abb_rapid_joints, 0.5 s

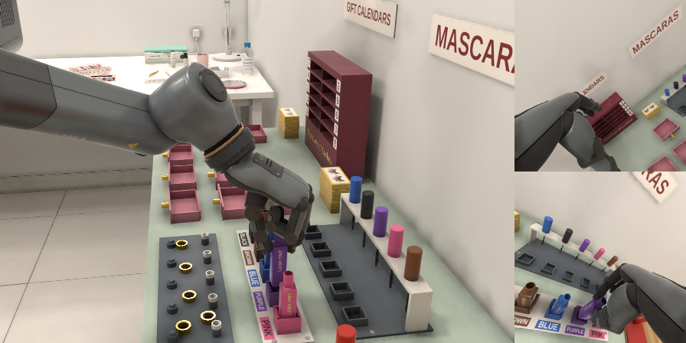R joints 28 84 -58 119 29 -53 83, 544 -337 92, 0 0 -100, 96 -28 0, 6, tips 16 29 123, 25 59 125, 6 45 64, -14 43 56. L joints 67 61 -41 126 63 -98 70, 543 113 392, 0 0 -100, -100 0 0, 96, tips 17 13 122, 29 -106 123, 6 -107 125, -18 -107 121. Torso joints 714. Base. Camera 442 -925 448, 11 91 -39, 99 -12 0
T_ROB_R: MoveAbsJ [28.3,83.8,-58.2,118.8,28.9,-53.0,83.4], vmax, fine, tool0;
T_ROB_R: g_MoveTo 5.8;
T_ROB_R: Set_thumb [16.1,29.4,123.0];
T_ROB_R: Set_index [24.5,58.8,125.2];
T_ROB_R: Set_middle [5.6,44.7,63.5];
T_ROB_R: Set_ring [-13.6,42.9,56.2];
T_ROB_L: MoveAbsJ [67.0,61.5,-41.1,126.4,63.1,-98.2,69.8], vmax, fine, tool0;
T_ROB_L: g_MoveTo 96.0;
T_ROB_L: Set_thumb [16.9,12.7,122.0];
T_ROB_L: Set_index [29.1,-106.0,123.5];
T_ROB_L: Set_middle [5.6,-106.9,124.6];
T_ROB_L: Set_ring [-18.0,-107.0,121.0];
Set_torso [713.7];
Set_base [0.0,0.0,0.0];

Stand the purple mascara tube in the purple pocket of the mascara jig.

T_ROB_R: MoveAbsJ [26.5,80.9,-58.7,116.1,24.8,-52.2,85.8], vmax, fine, tool0;
T_ROB_R: g_MoveTo 0.0;
T_ROB_R: Set_thumb [18.5,39.3,120.4];
T_ROB_R: Set_index [23.5,48.6,121.7];
T_ROB_R: Set_middle [5.6,44.8,63.5];
T_ROB_R: Set_ring [-13.4,42.5,56.4];
Set_base [-0.2,0.0,0.0];
